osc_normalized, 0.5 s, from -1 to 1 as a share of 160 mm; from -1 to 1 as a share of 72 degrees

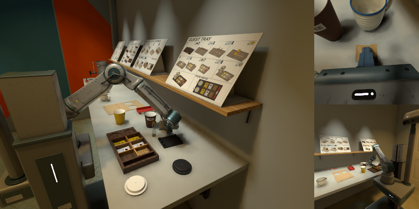R -36 -578 767, 67 -25 -70, -33 -94 1, 0. Base. Camera -744 -148 1264, 83 -42 -37, -45 -89 2

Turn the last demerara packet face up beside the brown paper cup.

[-0.045, 0.015, 0.075, 0.001, 0.002, -0.001, 0.99, 0.000, 0.000, 0.000]
